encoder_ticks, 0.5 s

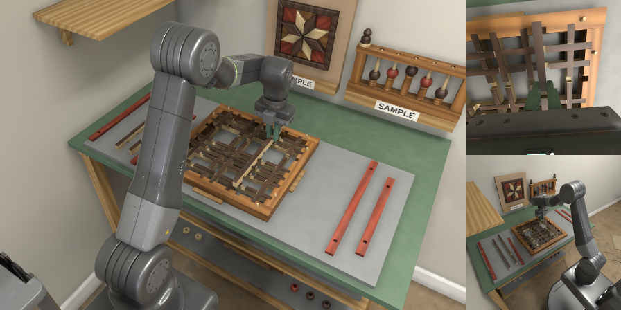R joints -4 42 71 0 66 4, 630 -28 913, 1 0 -100, 0 -100 0, 11. Torso joints 395. Base. Camera -165 -384 1661, 61 39 -69, 53 -85 -1
2004,2530,2856,2046,2800,2095,11,395,0,0,2048

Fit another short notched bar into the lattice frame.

1851,2541,2843,2042,2794,2244,0,395,0,0,2048
